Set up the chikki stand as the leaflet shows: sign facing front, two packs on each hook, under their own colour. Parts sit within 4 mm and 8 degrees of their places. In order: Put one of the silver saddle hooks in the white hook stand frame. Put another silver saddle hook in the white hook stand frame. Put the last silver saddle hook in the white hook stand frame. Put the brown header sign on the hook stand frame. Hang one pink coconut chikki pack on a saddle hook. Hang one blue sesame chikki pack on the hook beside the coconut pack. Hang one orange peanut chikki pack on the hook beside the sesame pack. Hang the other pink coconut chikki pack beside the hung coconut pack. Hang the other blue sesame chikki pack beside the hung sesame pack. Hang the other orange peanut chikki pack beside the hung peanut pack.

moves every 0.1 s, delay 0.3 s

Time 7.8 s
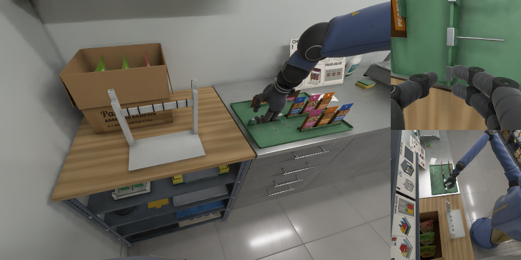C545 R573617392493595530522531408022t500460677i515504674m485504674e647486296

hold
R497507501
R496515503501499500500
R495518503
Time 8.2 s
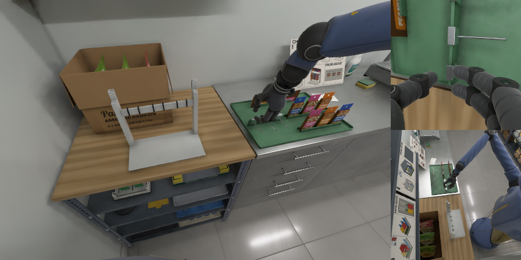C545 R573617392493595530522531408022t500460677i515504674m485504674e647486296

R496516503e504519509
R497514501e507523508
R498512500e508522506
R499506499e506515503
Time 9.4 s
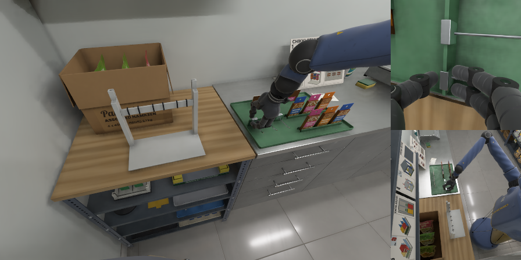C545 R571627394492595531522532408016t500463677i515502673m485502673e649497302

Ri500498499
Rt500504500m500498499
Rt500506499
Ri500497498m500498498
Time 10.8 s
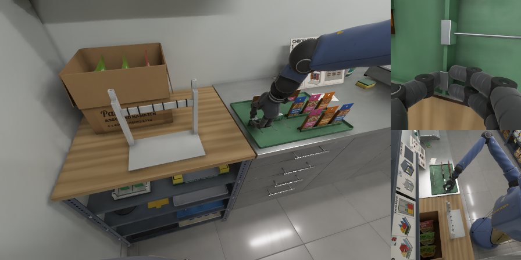C545 R571625394492595531522532408009t500468677i515500672m485499671e649495300

R499484500
R499491500
Re498497500
hold
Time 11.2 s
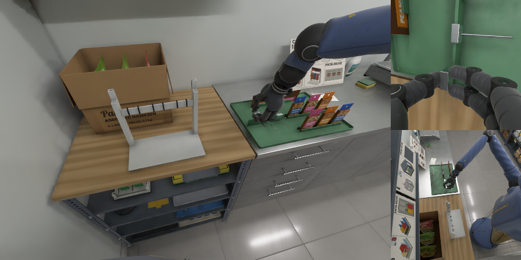C545 R571616394492595531522532408009t500468677i515500672m485499671e649491297

hold
R489492495
R478484490
R468476485499500499500
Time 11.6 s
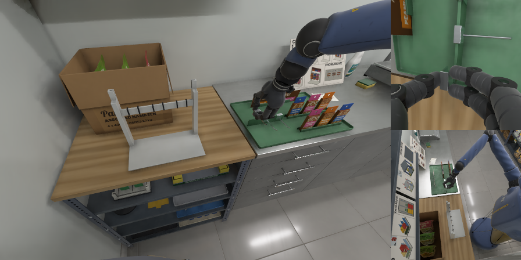C545 R571615394492595531522532408009t500468677i515500672m485499671e649490297

R462471483
R458469482
R458469481499500500500e478477503
R458469481498500500500e475476503
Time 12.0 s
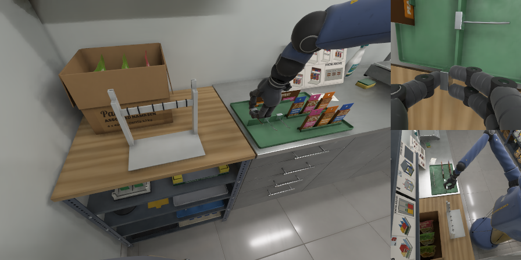C545 R562608390493595530523531408009t500468677i515500672m485499671e643483298

R457469482e475478503
R457470482e475480503
R457469482e474479502
R456469482498500500500
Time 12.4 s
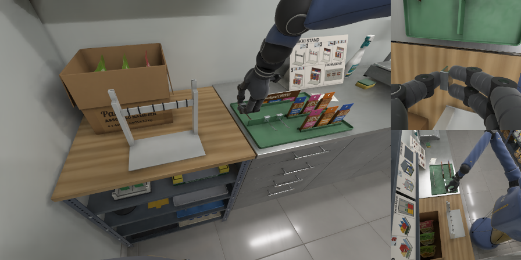C545 R544595382493595529523530407009t500468677i515500672m485499671e632473300

R455469482
R455471483
R454471484499499500500e468481502
R453473486e465482502
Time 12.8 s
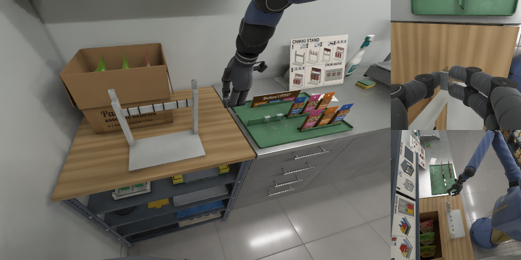C545 R526582374493596528522529407009t500468677i515500672m485499671e620463300

R451475490499500500500e463485505
R449484499498500500500e460492513
R451495509e458499520
R462511518499500500500e465509524
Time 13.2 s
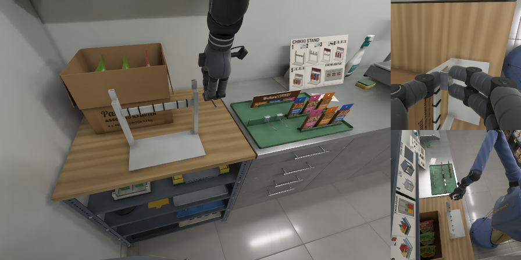C545 R507571368493596527523528407009t500468677i515500672m485499671e605455301

R476522521
R489524515
R496519507
R499510501
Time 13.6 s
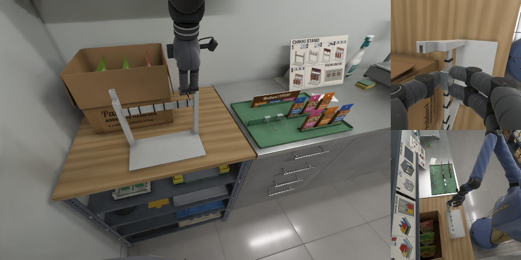C545 R490571373494597525523525406009t500468677i515500672m485499671e589457311

hold
hold
hold
R500504499
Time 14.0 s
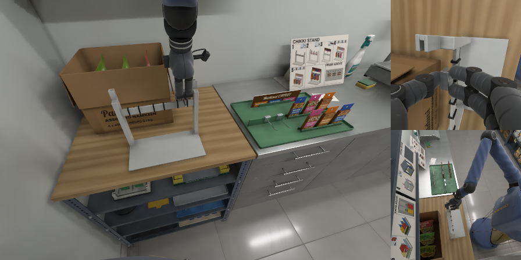C545 R487578376494597525523526406009t500468677i515500672m485499671e588460314

R500509498500499501500
R500510498
R500508498
R499504499
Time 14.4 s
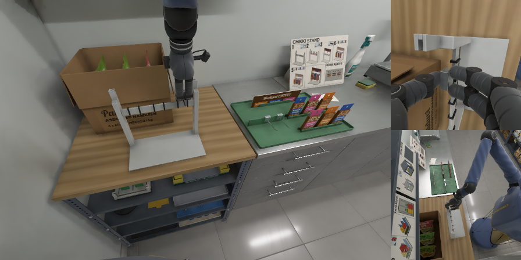C545 R488579376493597525523526406009t500468677i515500672m485499671e589461315

hold
hold
hold
R499504499501501499500
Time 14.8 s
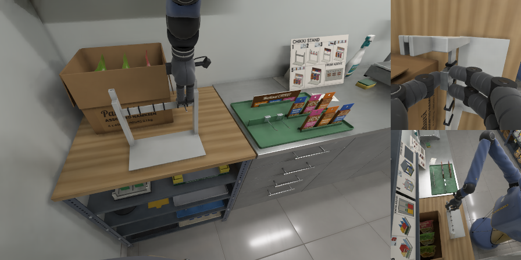C545 R488583376492596525523526406009t500468677i515500672m485499671e590462316

R499509499
R498510499500500499500
R498507499e497503504
R498503499e498501502
Rt500503499i500499499e499501501
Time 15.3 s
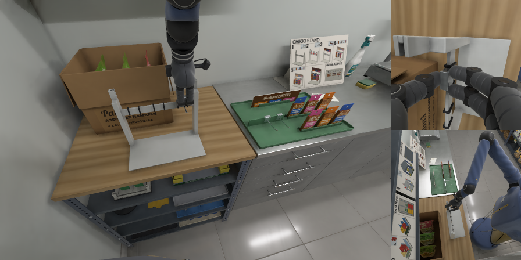C545 R488585376493596526523527406009t500468677i515500672m485499671e589464317

R499500499
Rt500504499
Rt500505499i500498499
Rt500506499
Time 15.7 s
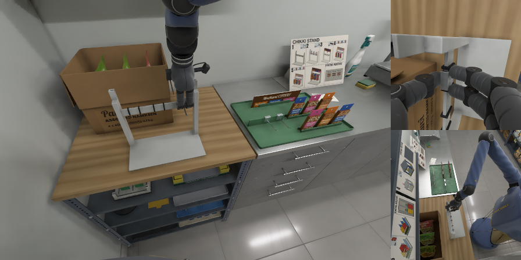C545 R488587376494596526523526406010t500468677i515500672m485499671e588463317

Ri500497498
R499500499
hold
hold
hold
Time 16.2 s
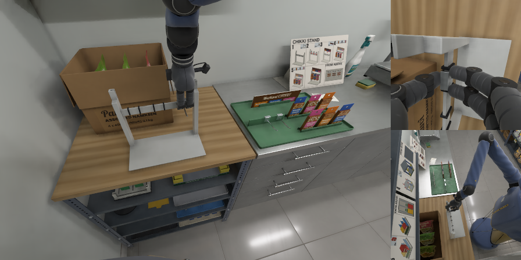C545 R488587376494596526523526406009t500468677i515499671m485499671e588463317

Rt500496500i500504502m500504502
hold
Ri500504502m500504502
Rt500497499
Rt500497499i500501501m500501501
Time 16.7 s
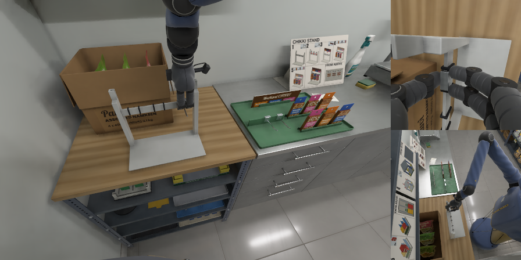C545 R488587376494596526523526406010t500467677i515500671m485499671e588464317

Rt500497500i500501501m500501501
Rt500497500
hold
hold
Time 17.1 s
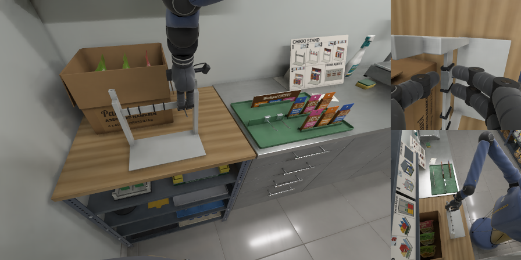C545 R488587376494596526523526406021t500461677i515504674m485504674e588464317

hold
R498487499
R500473497
R507464490
R516465482e520483476
R530476479e532487474
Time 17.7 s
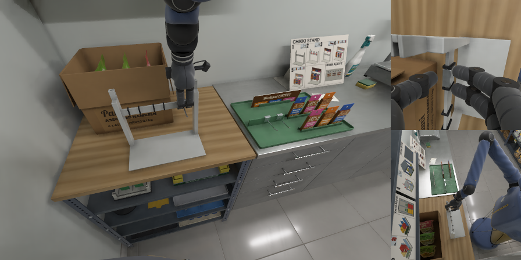C545 R488582375494596526523527406022t500460677i515504674m485504674e589461315

R541489481501501500500e541496477
R549502491e546505482
R550511501e544512487
R549517509e541516491
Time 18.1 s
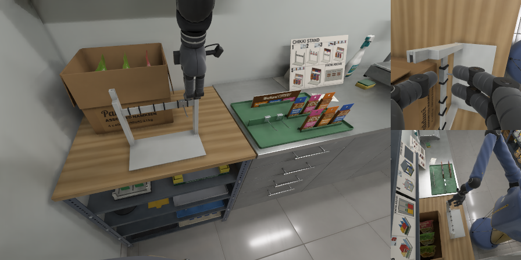C545 R501572368494596527523528407022t500460677i515504674m485504674e602456304

R547518512500500500500e538518493
R547519513e537518493
R547520514501500499500
R545521515
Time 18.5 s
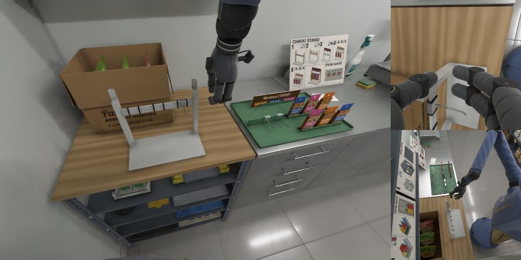C545 R522578371493596527522528407022t500460677i515504674m485504674e619461299

R545521516501501499500
R545522517501501500500e530522493
R544522517e529522492
R544522518502500500500e527523493
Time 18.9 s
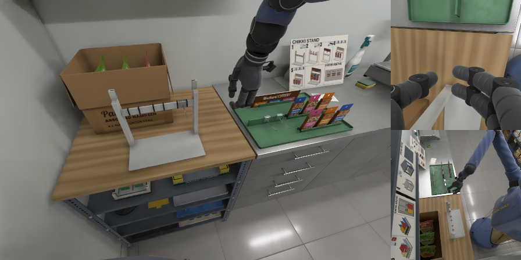C545 R542588377493596528522529407022t500460677i515504674m485504674e633470296

R543523517e526523493
R543523517
R542524517
R539524516502501499500
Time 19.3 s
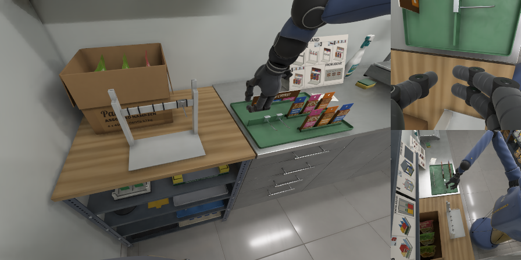C545 R562598385493595529522530407022t500460677i515504674m485504674e644479293

R538525515
R533526513e517521497
R528527511501500500500e513520500
R517523507e509517502
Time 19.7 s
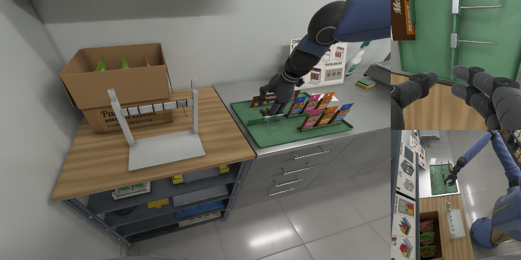C545 R579609392493595530521531407022t500460677i515504674m485504674e653488291

R508518502
R500509500
hold
R498499499
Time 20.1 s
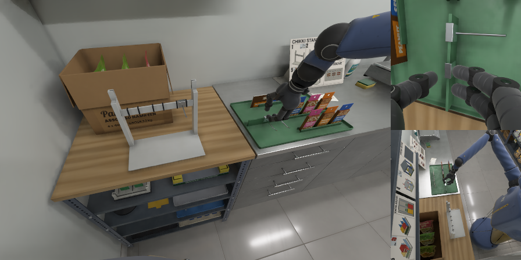C545 R588619396493595530521531407022t500460677i515504674m485504674e656494291

hold
R499500500
R499506503500499500500
R498513506
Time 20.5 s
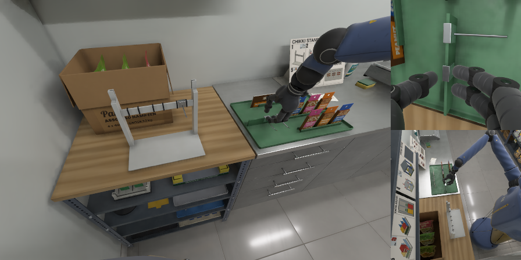C545 R588621396493595531521532408022t500460677i515504674m485504674e657496292

R498515505501499500500
R498512502
R498506499
hold
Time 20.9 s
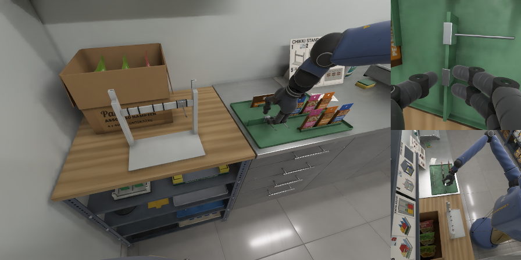C545 R588625398493595531523532408022t500460677i515504674m485504674e657499294

hold
hold
hold
hold
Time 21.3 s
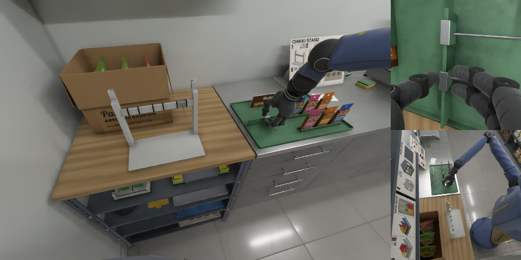C545 R588627398492595531523532408022t500460677i515504674m485504674e657500294

hold
R499498499
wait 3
Rt500504500i500496498m500496498
hold
Rt500504500i500496498m500496498
Rt500504500i500497498m500498498
Rt500504500m500498499
Rt500504500m500498499
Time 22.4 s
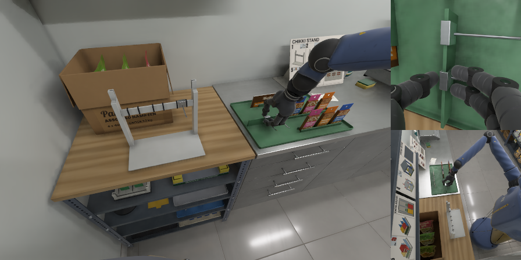C545 R588627398492595531523532408015t500463677i515501672m485500672e657500294

Rt500504500i500498499m500498499
Rt500505499i500497498
Rt500506499
Ri500496498
Ri500496498
Rt500506499
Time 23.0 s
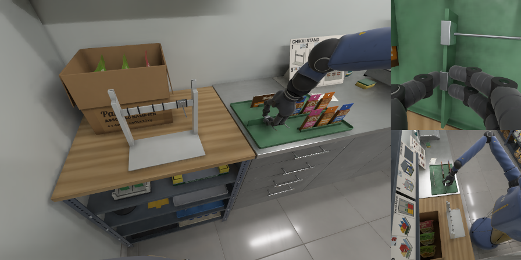C545 R588627398492595532523532408010t500467677i515499671m485499671e657500294

R499497499
R499490499
R499482499e497490496
R498475499e496487495
R498473500
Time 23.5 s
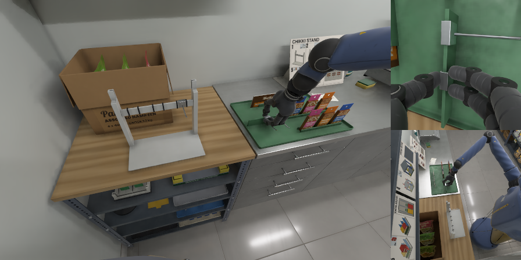C545 R588626398493595531523532408009t500467677i515499671m485499671e657500294

R499478500
R500485500
R499491500
hold
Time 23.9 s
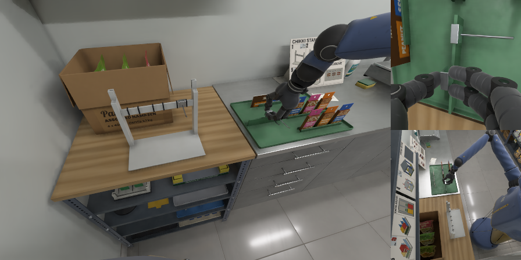C545 R588616398492595532523533408009t500468677i515499671m485499671e656494291

hold
hold
R487493494499500499500
R475486489
R463479486
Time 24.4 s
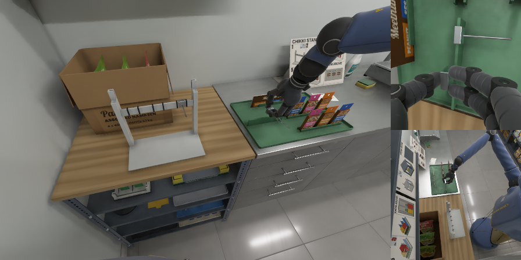C545 R588614398492595531523532408009t500468677i515499671m485499671e656493290

R458475483499500500500e484482505
R453473482e480479507
R452473481e478480508
R451473481499500500500e477481508
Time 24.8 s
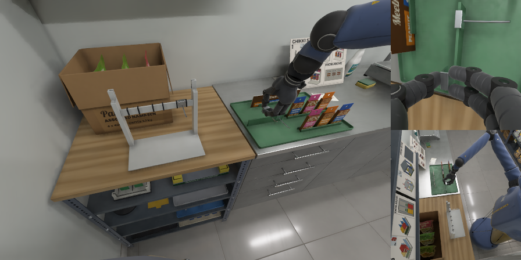C545 R579610394493595531523532408009t500468677i515499671m485499671e652489292

R453473481498500500500e476481508
R452473482e475481508
R451473482e473481508
R451473482498500500500e472481508
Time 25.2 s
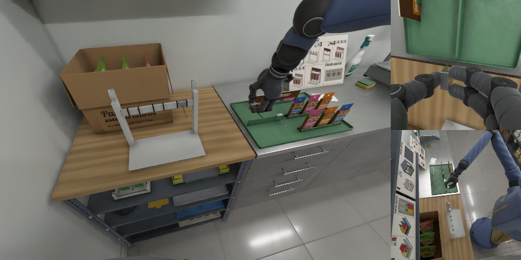C545 R560599387493595530523531408009t500468677i515499671m485499671e643479295

R451473483e471481507
R451473484e469482507
R450474484499499500500e469483507
R450474486498499500500e467484507
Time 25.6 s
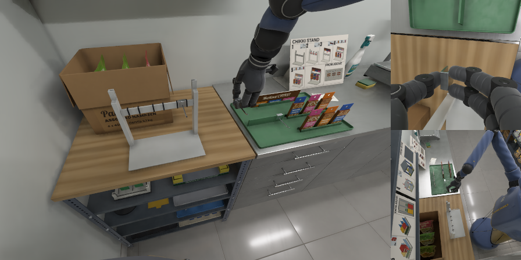C545 R537586378493596528523529407009t500468677i515499671m485499671e627467299

R449475488e465485507
R447478490e463486509
R446482491499500500500e461489511
R445487494e458493514
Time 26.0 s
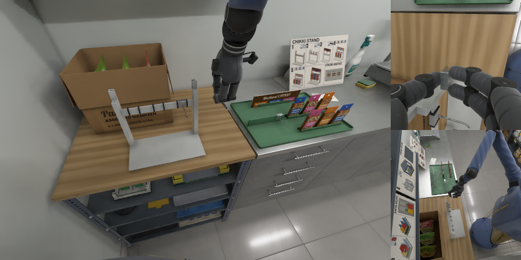C545 R516575372494596527523527407009t500468677i515499671m485499671e611459302

R443494495499500500500e456497516
R444500498499500500500e455500519
R445507500e454505520
R450512502499500501500e458508520
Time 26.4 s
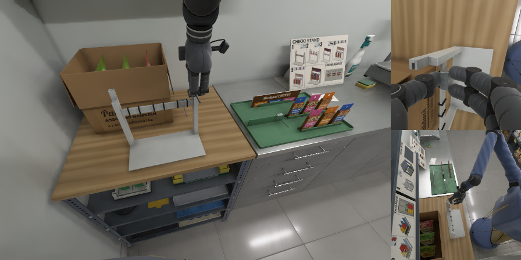C545 R493569369494597525523526406009t500468677i515499671m485499671e592454307

R457516503e464511519
R472517503e476512515
R486516502
R495509500
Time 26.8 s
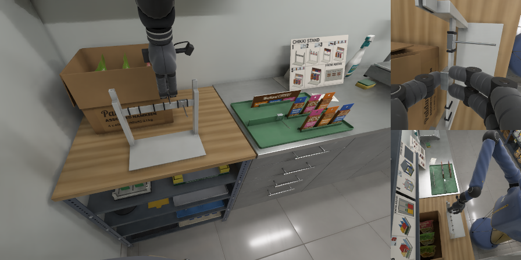C545 R472573370494597523523524406009t500468677i515499671m485499671e573457315

R499502499
hold
hold
R500500499500500502500
